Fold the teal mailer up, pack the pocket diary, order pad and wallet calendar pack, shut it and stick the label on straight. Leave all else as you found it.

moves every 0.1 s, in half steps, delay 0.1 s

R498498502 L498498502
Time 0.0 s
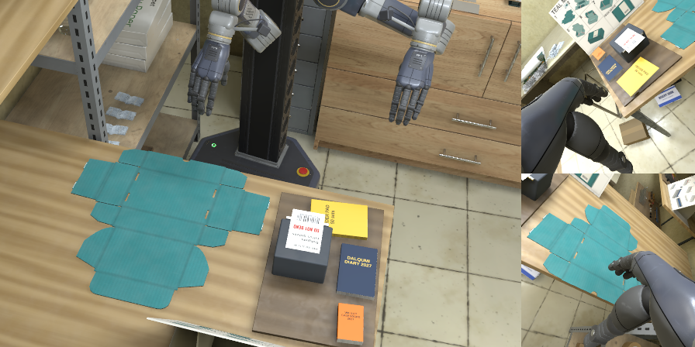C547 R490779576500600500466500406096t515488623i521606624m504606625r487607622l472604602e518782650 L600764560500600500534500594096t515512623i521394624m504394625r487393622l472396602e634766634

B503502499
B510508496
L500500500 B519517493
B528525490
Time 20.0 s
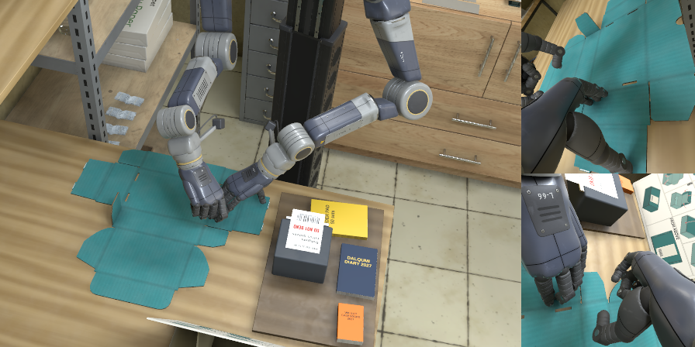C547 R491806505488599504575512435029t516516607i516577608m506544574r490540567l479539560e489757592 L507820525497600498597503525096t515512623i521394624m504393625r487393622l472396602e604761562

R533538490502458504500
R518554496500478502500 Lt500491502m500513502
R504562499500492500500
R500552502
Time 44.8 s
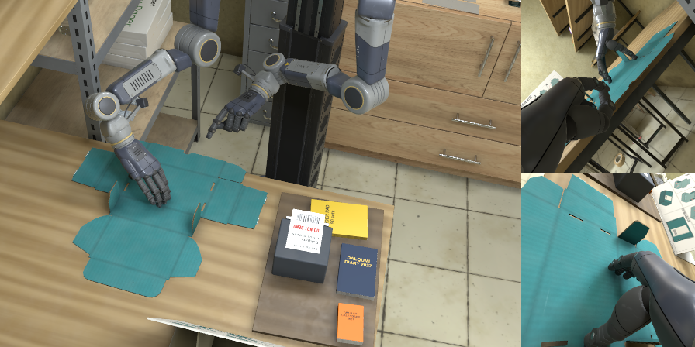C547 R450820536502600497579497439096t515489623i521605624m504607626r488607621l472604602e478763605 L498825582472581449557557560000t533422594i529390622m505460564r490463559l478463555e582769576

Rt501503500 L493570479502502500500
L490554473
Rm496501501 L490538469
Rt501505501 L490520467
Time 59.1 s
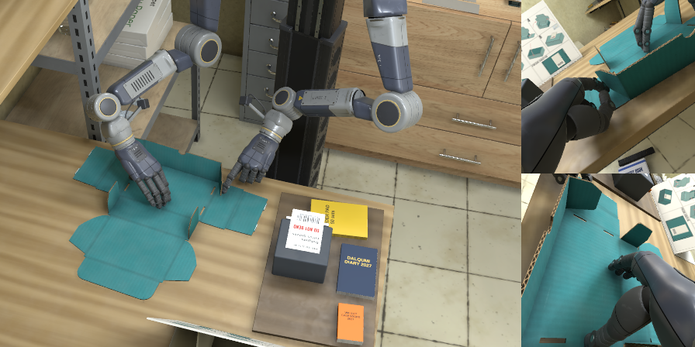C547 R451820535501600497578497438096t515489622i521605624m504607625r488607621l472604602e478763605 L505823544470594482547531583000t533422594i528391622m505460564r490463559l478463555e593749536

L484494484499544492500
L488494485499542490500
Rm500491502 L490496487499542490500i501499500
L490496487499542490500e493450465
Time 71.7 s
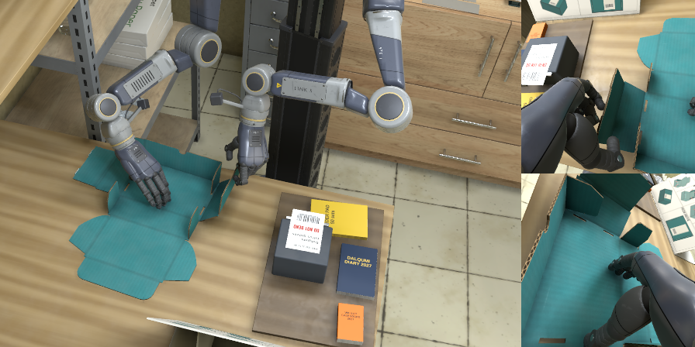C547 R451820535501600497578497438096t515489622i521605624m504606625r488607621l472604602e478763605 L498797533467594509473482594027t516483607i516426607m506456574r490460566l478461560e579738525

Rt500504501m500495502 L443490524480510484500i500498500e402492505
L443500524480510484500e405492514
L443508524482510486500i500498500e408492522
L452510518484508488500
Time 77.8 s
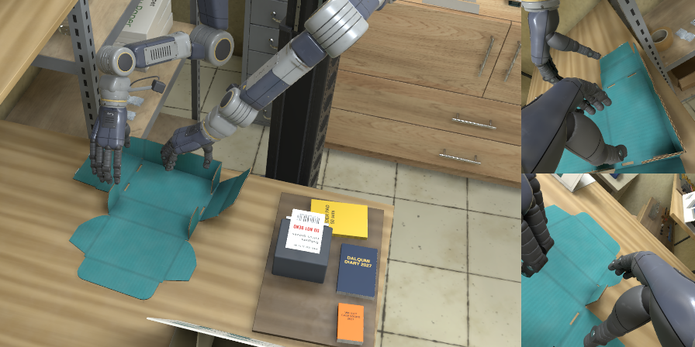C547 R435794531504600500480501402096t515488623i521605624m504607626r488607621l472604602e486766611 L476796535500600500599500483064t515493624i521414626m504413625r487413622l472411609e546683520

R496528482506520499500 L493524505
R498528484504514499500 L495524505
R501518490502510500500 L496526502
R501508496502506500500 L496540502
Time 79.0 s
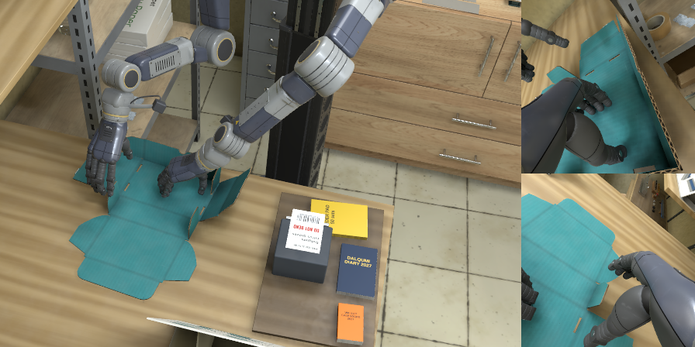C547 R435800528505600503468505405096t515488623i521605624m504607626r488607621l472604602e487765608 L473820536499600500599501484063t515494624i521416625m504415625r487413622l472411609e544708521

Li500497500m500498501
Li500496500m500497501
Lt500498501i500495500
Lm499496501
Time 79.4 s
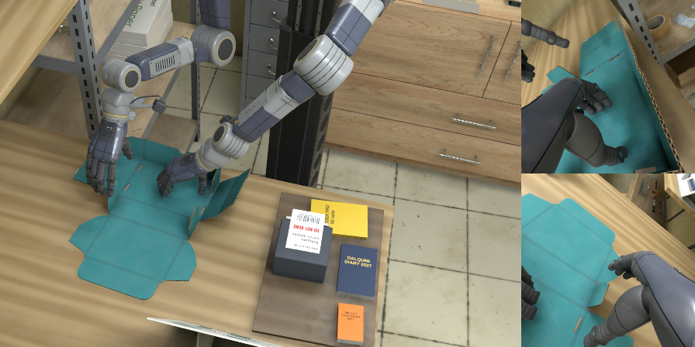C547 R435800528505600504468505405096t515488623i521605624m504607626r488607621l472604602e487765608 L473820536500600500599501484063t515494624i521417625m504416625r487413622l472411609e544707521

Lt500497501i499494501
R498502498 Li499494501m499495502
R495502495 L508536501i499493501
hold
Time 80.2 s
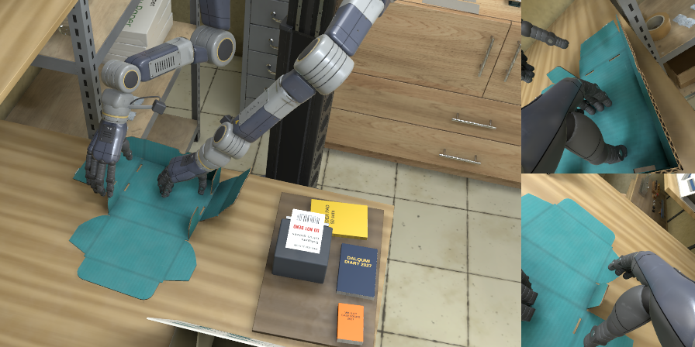C547 R435800528505600503468505405096t515488623i521605624m504607626r488607621l472604602e487765607 L473820535500600500599500484065t515493625i521411625m504415625r487413622l472411609e543707521

Rt501493498i501511496m500511498r499510497l497507495 L508536501498502500500
Rt501484493 Lt500496500i500502500m499498501
Rt502482492m500510498r499508497l497506496 Lt500490500i500507501m499501501
Rl499501500 Lt500488500i500509501m499502501
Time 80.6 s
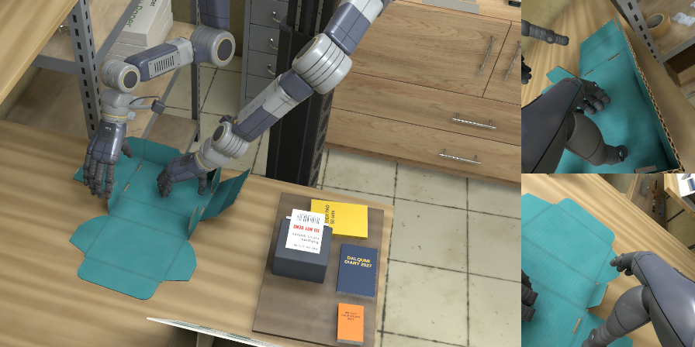C547 R434800528505600503468505405096t516475618i522615620m504617624r487616619l469611597e486765607 L473820535500600500599500483066t516494624i521410625m505415624r487413622l472411609e543707521

L508536501t500490500i500508501
Rl500500501 Lt500491500i500507500m500500501
Lt500492500i500506500
Rl500501499 Lt500493500i500505500
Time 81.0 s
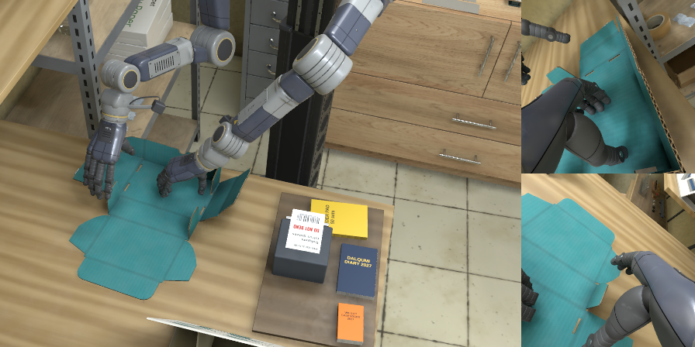C547 R434800528505600503468505405096t518475618i522616620m504619623r487617618l469610598e487765607 L473820535500600500599500483066t516495624i521411625m505416624r487413622l472411609e543707521

Lt499494501m499498501
Lt499495501i500504501
hold
Lt500496500
Lt500495500
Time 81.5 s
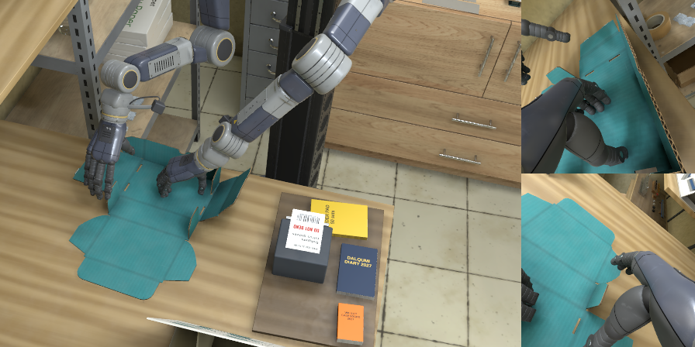C547 R434800528505600503468505405096t517474617i522616620m504619623r487617618l469609599e487765607 L472820535500600500599500483066t516495624i521411625m504416624r487413622l472411609e543707521

Lt500493500i500505500
Lt500494501
Li500504500
R500502498 Lt499495501
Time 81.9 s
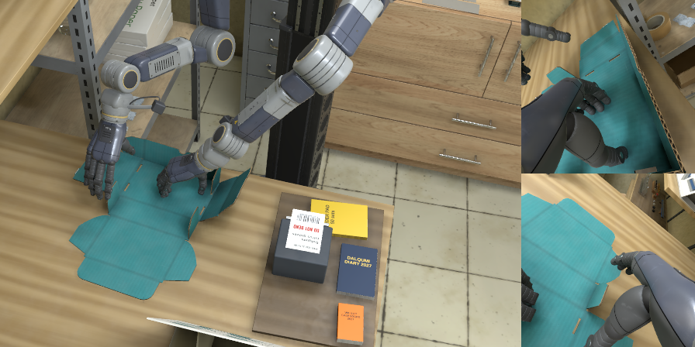C547 R434800528505600503468505405096t517473617i522616620m504619623r487617618l469610599e487765607 L472820535500600500599500483066t516495624i521411625m504416624r487413622l472411609e543707521

Lt499496501
hold
Li500503501
R498504498 Lt500495500i500504501
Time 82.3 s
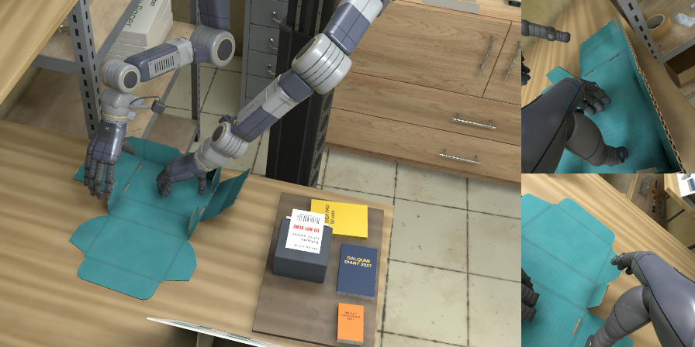C547 R435800527505600503468505405096t517473617i522616620m504619623r487617618l469610599e487765608 L472820535500600500599500483066t516495624i521411625m504417624r487413622l472411609e543707522

R498512498506500497500 Lt500494500
R500522498512500496500 Lt500492500i500506500m500499501
R500532500518500496500 Li500505501
R500540502521500493500 Lt500494501m500499501
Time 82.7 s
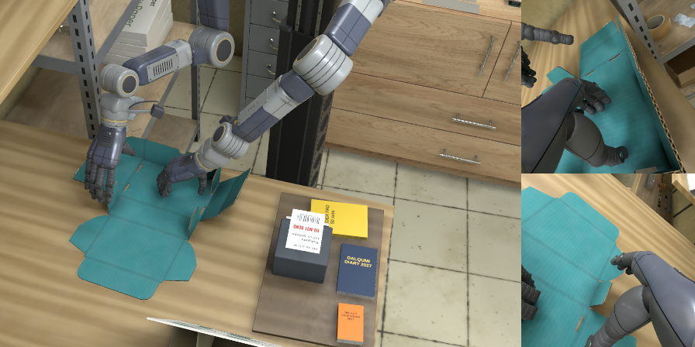C547 R435804528508599512468514406096t517473617i522616620m504619623r487617618l469610599e486764605 L473820535500600500599500483066t516495624i521411625m504416624r487413622l472411609e544707521

R501538506517500494500 Lt499495501i500504501m500498501
R504530512510500497500 Lt499496501i500504500
R504514516506500497500 Lt499495501
R504496518506500497500 Lt499493500i500505500m499499500
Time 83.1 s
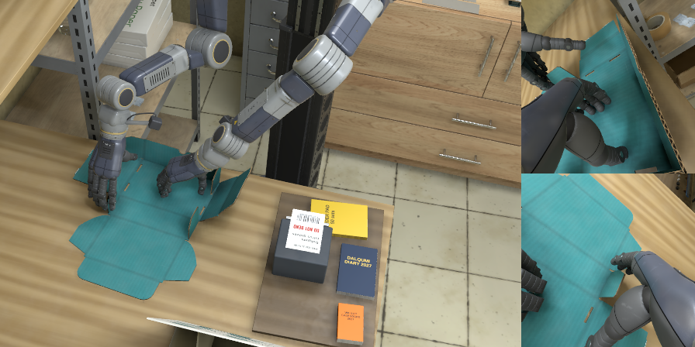C547 R436810531511597521469523408096t517472616i522616620m504620623r487617618l469610598e485763603 L472820535500600500599500483066t516495624i521411625m505417624r487413622l472411609e543707521

R504484516508500499500m500498500
R506482515510500497500m501494502
R507478519510500497500m501488503 Lm500498501
R505476526512500496500m501484505 Lt499494501i500504501
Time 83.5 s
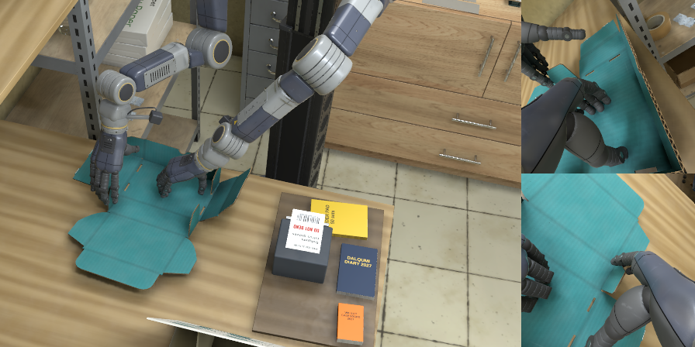C547 R437806534513596526469529409096t517472616i522616620m504625621r487617618l469610598e485763603 L472820535500600500599500483066t516495624i521411625m504416624r487413622l472411609e543707521

R510480533512500496500m501484505 Lt499495501
R511484539510500497500m500484505 Lt499496501
R514494543 Li499503500
R516506544504500498500m499484505
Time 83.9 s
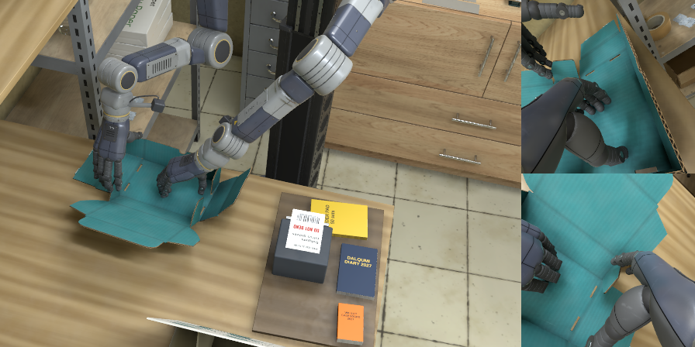C547 R439801541513595529470532410096t517472616i522616620m505623620r487617618l469611598e486764606 L472820535500600500599500483066t516495624i522411625m505416624r487413622l472411609e543707521

R518516546498500498500m498485505 Lt499495500i499504500
R518526546492500501500m498486505
R516534544486500504500m499487505 Lt499496500
R511538539482500504500m500488505
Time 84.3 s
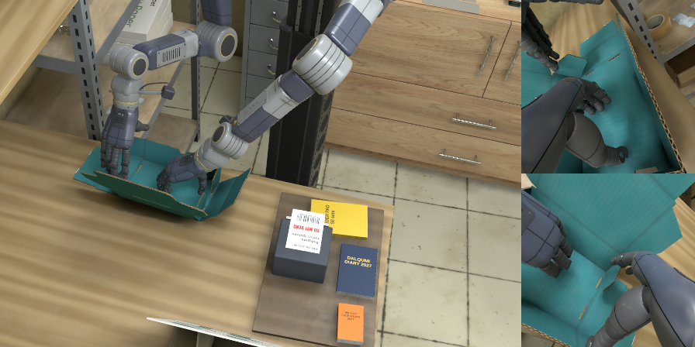C547 R442802548509598517469519407096t517472616i522616620m502624620r487617618l469611598e489769622 L473820535500600500599500483067t516495624i521410625m504416624r487413622l472411609e543707521

R508540529476502505500m502488505 Li500504501
R505540520473502508500m503489505 Lt499497501m500498501
R504536514475502507500m504489505
R503532508477504507500m504489505
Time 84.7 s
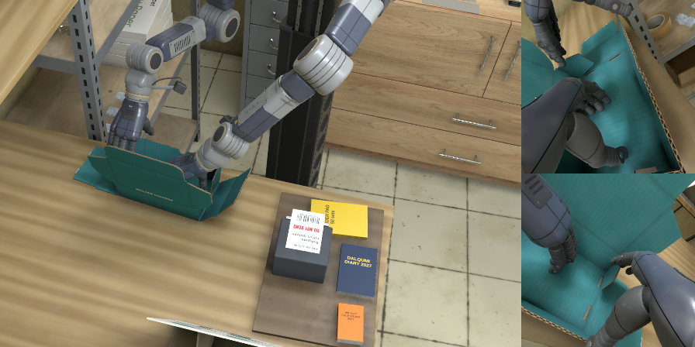C547 R443807551500600492467493406096t517472616i522616620m505623621r487617618l469611598e489769645 L473820535499600500599501483066t516495624i521411625m504416624r487413622l472411609e544708521

R508524499486514504500m502488505 Li500503500
R515518494498526498500m500487505
R519514488504532498500m496486505
R518512486506536497500m494484504
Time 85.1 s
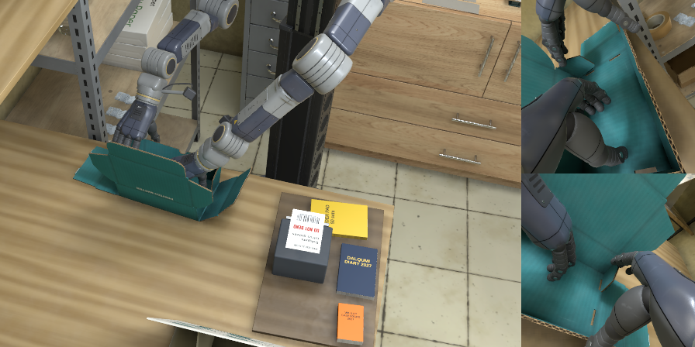C547 R446809550495599484453484414096t517472616i522616620m507621622r487617618l469611598e489767652 L473820535500600500599500483066t516495624i521411625m504416624r487413622l472411609e543707521

R518514484505538495500t500497498m492484504
R516514484505538495500t500496497m493484504
R512514486506534497500t500496497m496487504
R510514487506528497500m501490504
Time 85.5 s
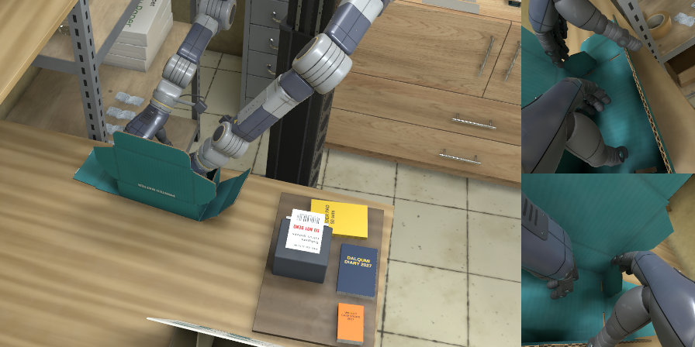C547 R449808546491599485431483429096t516468613i522616620m499615624r486616618l469611598e488768649 L473820535500600500599500483066t516495624i521410625m504416624r487413622l472411609e543707522

R507514491503518496500t497499499m506495503
Rt493501499m509498502
R500514498
Rt484506501m501501499
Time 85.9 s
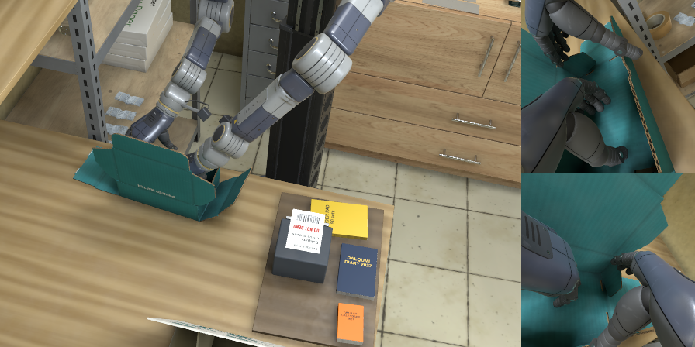C547 R450808545490598486426483435096t510467612i522616620m507619624r486616618l469611598e487768647 L473820535500600500599500483066t516495624i521411625m504416624r487413622l472411609e543707521

Rt485509503m496499499
Rt488510503m493496499
Rt490510501m493491502
Rt492506499m494486504
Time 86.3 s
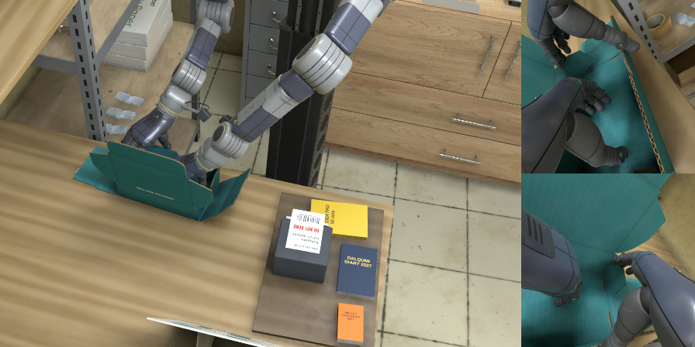C547 R450809545491599486426484435096t494478614i522616620m502623620r486616618l469611598e487768647 L473820535500600500599500483066t516495624i521411625m504416624r487413622l472411609e543707521

Rt496500498m497489505
R500510500504504498500t501497500m502491505
R504510501504510498500t507496501m507494505
R506510503503512496500t505495500m509493505
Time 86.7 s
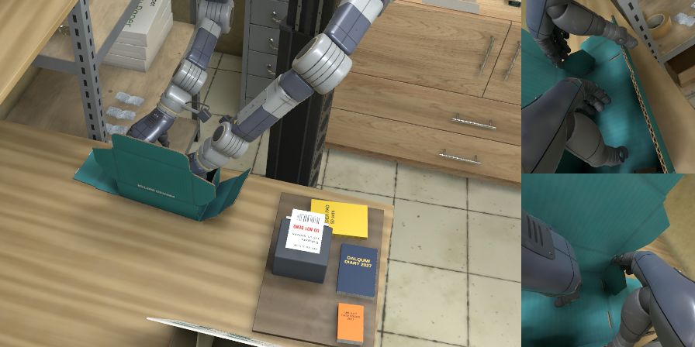C547 R451809546490599487424484437096t492478614i522616620m502621623r486616618l469611598e487768647 L473820535500600500599500483066t516495624i521411625m504416624r487413622l472411609e543707521

Rt499494495m509491504
Rt498495495m507487504
Rt498493494m501487503
Rt504498500m495489503
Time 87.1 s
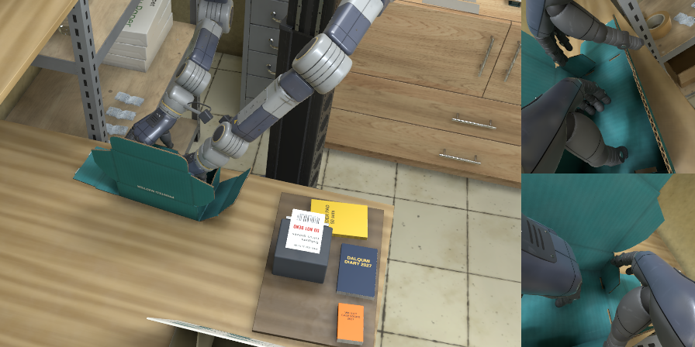C547 R451808546489599487422484440096t492471609i523616620m511620624r486616618l469611598e487768646 L473820535500600500599500483066t516495624i521411625m504416624r487413622l472411609e543707521

Rt505501503m491490503
Rm491491502
Rt507504505m491492501
Rt506506505m492493500
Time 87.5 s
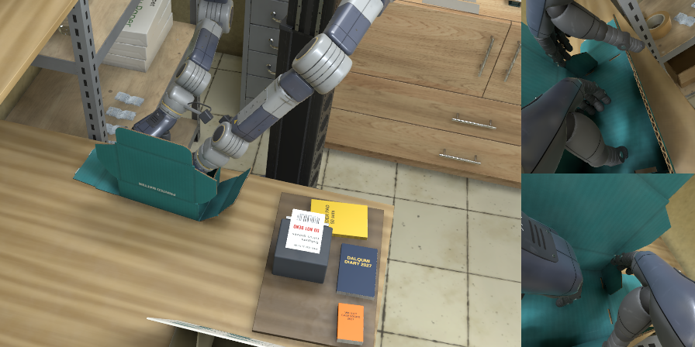C547 R451809546490599487422484439096t497472612i523616620m501616624r486616618l469611598e487768646 L473820535500600500599500483066t516495624i521411625m504416624r487413622l472411609e543707521

Rt502507504m496496500
Rt497505502m501499501
Rt495501499m507501501 L510534501t499494501i500505501m500502501r500507500l500507500
Rt495500498m509500502 L510520501t500483500i499511501m500505501
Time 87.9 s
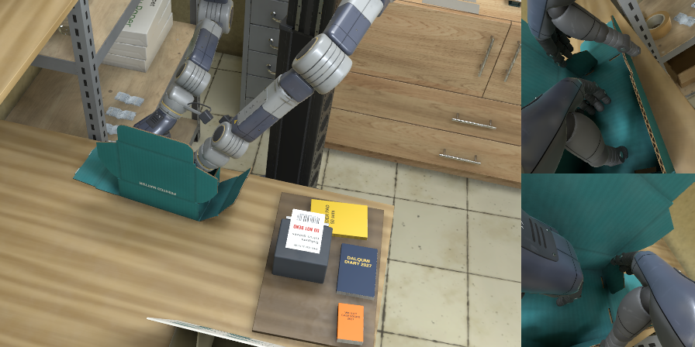C547 R451809546490599487422484439096t497478616i523616620m501620622r486617618l469611598e487768646 L473820535500600500599500483066t516495624i521410625m504416624r487414622l472413609e543707521

L510502501t501469497i499518500m500508500
Rt505494499m501493503 L508476501t502460492i499523498m500512499
Rt510495500m498487504 L508446499t503467490i500522496m500513498r500502500l500502500
Rt513495500m496484505 L514420498t499517503i501496501m500499501
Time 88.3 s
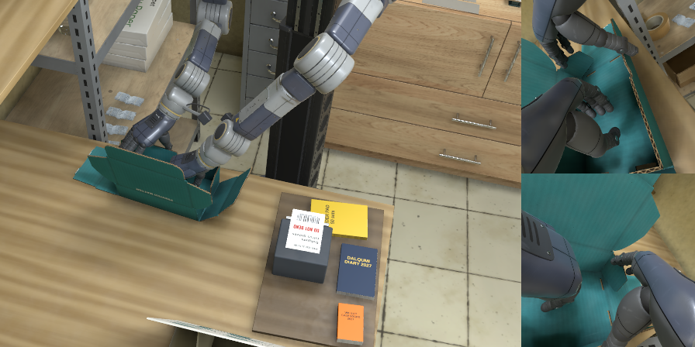C547 R451809545490599487422484440096t499477616i523616620m505624621r486617618l469611598e487769646 L474814535500600500599500483012t517457618i520433623m504427624r487420622l472418609e545701520

Rt513490495m496484505 L524412499t498527506i501489502
Rt505494496m497484504 L522438497
Rt493497497m499486504 Li500496500
Rt491500499m502488504
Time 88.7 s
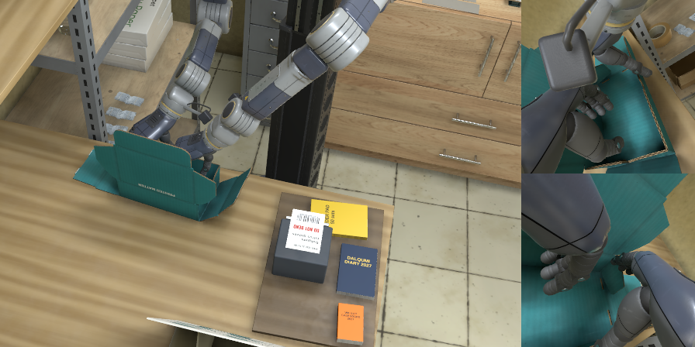C547 R451809545489599487422484439096t507468611i523616620m501615623r486617618l469611598e487768647 L478801535500600499599500483046t515483624i521422625m504423625r487421622l472420609e548688518

Rt492503501m506493504
Rm509496504 L500500502
R504514501503500496500t499502501m509498502
Rm508499501
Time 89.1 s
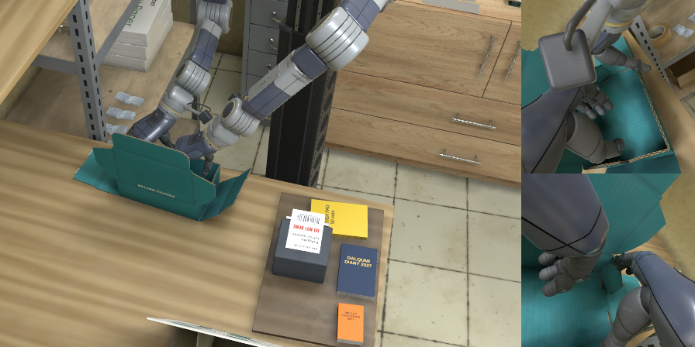C547 R451808545489598487422483440096t499471612i523616620m508619624r486617618l469611598e487768647 L478801535500600499599500483046t515484624i521422625m504422625r487421622l472420609e548688518

Rt501501501m503497501
R502514502t499502500m496494501
Rt495503500m490491502
R500498502500500500500t493503499m490489504
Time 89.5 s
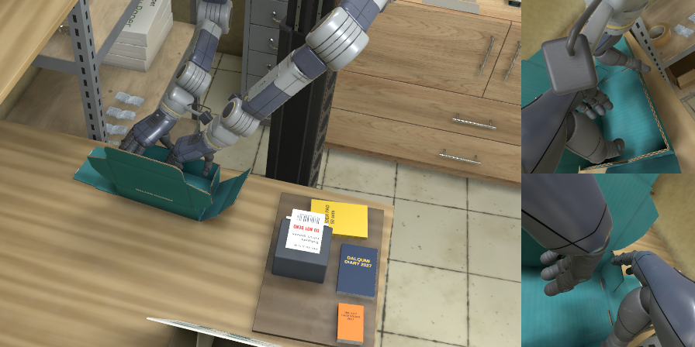C547 R451809545489599487422483440096t498473613i523616620m507623621r486617618l469611598e487768646 L478801534500600500599500483046t515484624i521422625m504422625r487421622l472420609e548688518

R500498502t500502502m491484505
Rt502500501m494484504
Rt502500501m497486503
Rt495498496m502491502
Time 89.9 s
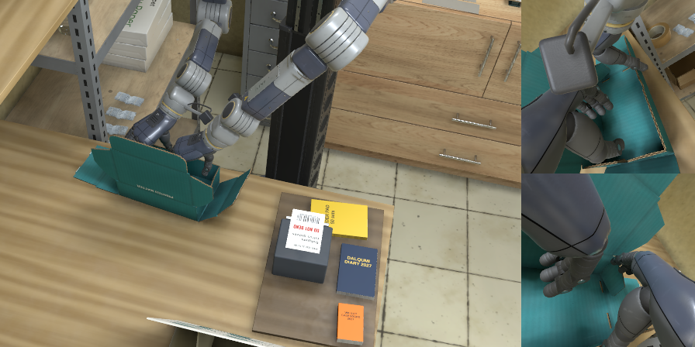C547 R451808545488598486422482440096t496475614i523616620m499611625r486616618l469611598e487768647 L478801535500600500599500483046t515484624i521422625m504422625r487421622l472420609e548688518

Rt497498497m507499500
R502508502501500496500t503497499m509507499 L500502502
R506516503505500491500t507497501m509511497 L498508502
R507520505t508498502m509509497 L508492501
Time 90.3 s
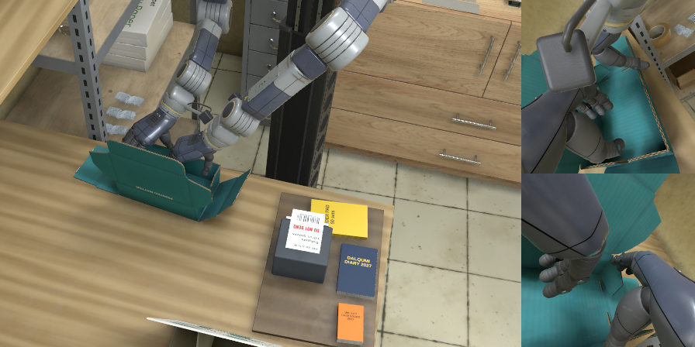C547 R451808545489599487422484440096t496472612i523616620m507624621r486617618l469611598e487768647 L477802535500600500599500483046t515484624i521422625m504422625r487421622l472420609e548689518

R504518503505500493500t510498501m505501500 L531452494
Rt513498501m498489506 L555432487
Rt512498500 L574448482500496500500
Rt504499500r500498501 L588472478498494502500
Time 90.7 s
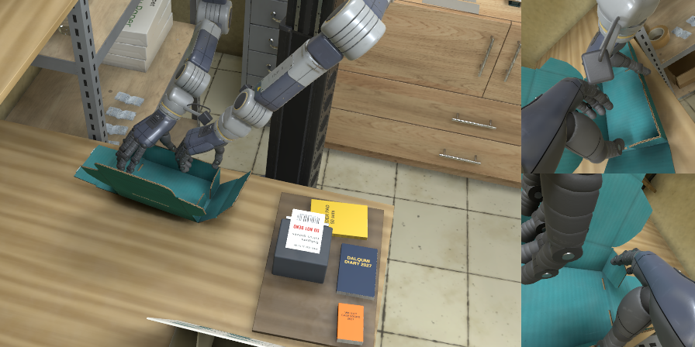C547 R451809545490599488422485440096t509470614i523616620m511631618r486617618l469611598e487768646 L488791532500600499599500484046t515484624i521422625m504422625r487421622l472420609e559678515

Rt492502500r501498501 L594490476496494502500
Rt488504501r502497502 L596500475496494501500
Rt489503499 L596502475496494501500
Rt493500498r503499501 L592502478496494501500
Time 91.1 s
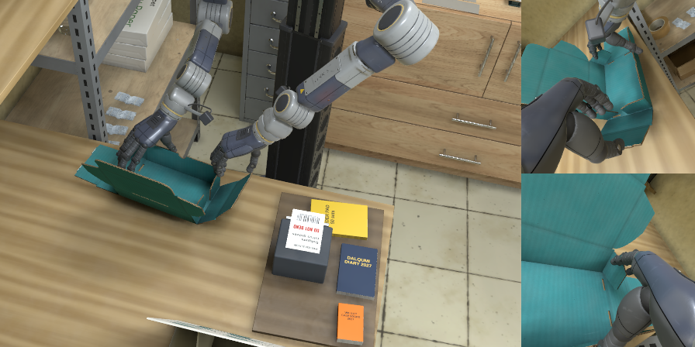C547 R452809545490599487422484440096t500476616i523616620m510630619r486616619l469611598e487768646 L509790526498600496599502489046t515484624i521422625m504422625r487421622l472420609e584679512

Rt493495494r503500500 L586504479496494501500
Rt500497498r502501498 L568512483498494500500
Rt503499500r501502497 L539528491
Rt505500502r500503497 L514540498
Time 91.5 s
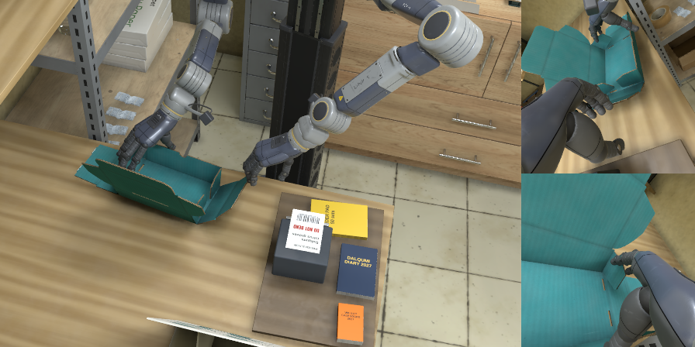C547 R452809545490599487422484440096t496471611i523616620m510629619r488617617l469611598e487768646 L524793522497600494600502493046t515484624i521422625m504422625r487421622l472420609e601684514

Rt501501501r499503498 L496542502
Rt498502501r498501500 L492532503
Rt494503500m499488505r499499502 L494514503498500500500
Rt496503500r500498502 L498502502
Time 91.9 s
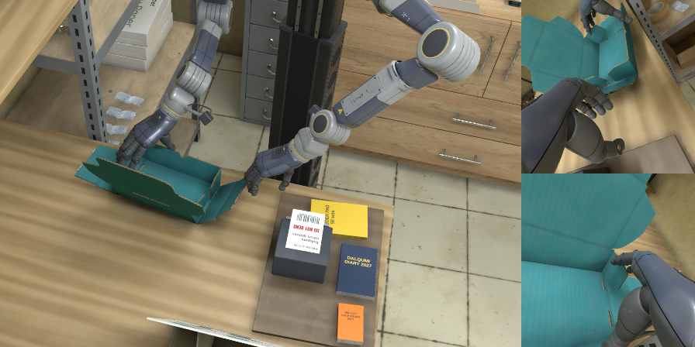C547 R451809545490599487422484440096t495473613i523616620m508630619r486619616l469611598e487768646 L524800522497600494600502493046t515484624i521422625m504422625r487421622l472420609e601691514

Rt495503499
Rt498501500r500496502
Rt504498500r500495502
Rt508497501r500495503
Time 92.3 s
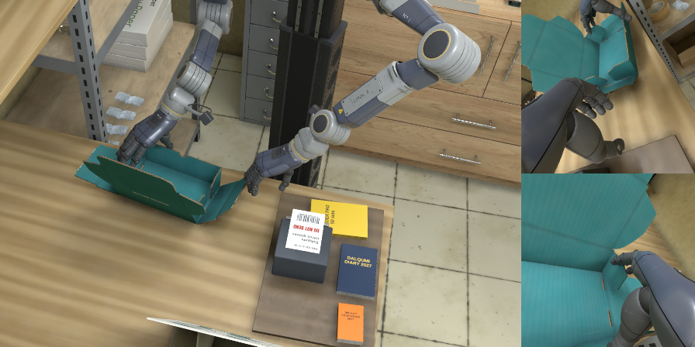C547 R452809545489599487422484440096t492475612i523616620m508628619r486617618l469611598e487768646 L524800522497600493600502493046t515484624i521422625m504422625r487421622l472420609e601691514

R501514506503500494500t504497500r500495502 L498498502
Rt500499499
R502514504t497500499r501498501
Rt496500498r501500500
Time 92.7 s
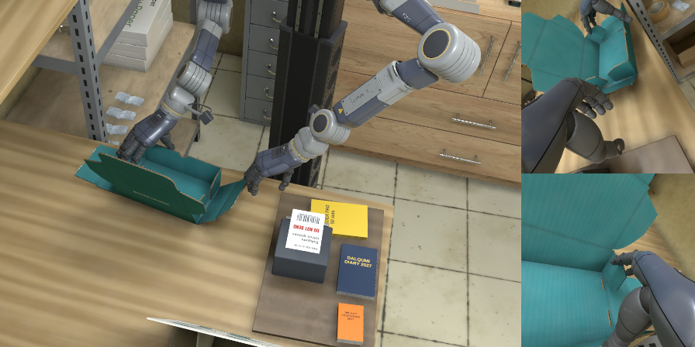C547 R452809545489599487422484440096t495473612i523616620m508627620r486615619l469611598e487768647 L524799523497600493600502493046t515484624i521422625m504422625r487421622l472420609e601691514

Rt501499500r501502499
Rt504499501r501503498
Rt506499502r501504498
R501510504t500501500r501503498 L502492502t500507500i500493500m500493500r500493500l500493500
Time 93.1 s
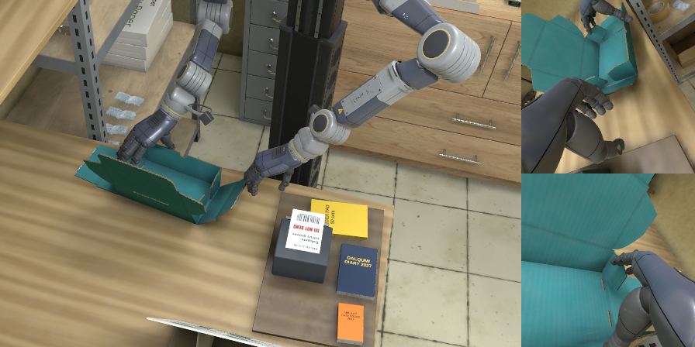C547 R452809545489599487422484440096t497473613i523616620m508628619r487618617l469611598e487768647 L524799522497600493600502493046t515484624i521422625m504422625r487421622l472420609e601691514

R500506502t496501499r500500499 L506478501t500509500i500491500m500491500r500492500l500491500
R500498500t494499497r499498501 L504466499
R498490500t500498499 L496458501i500497500l501498500
R498480502t505498501 L476460505502504498500
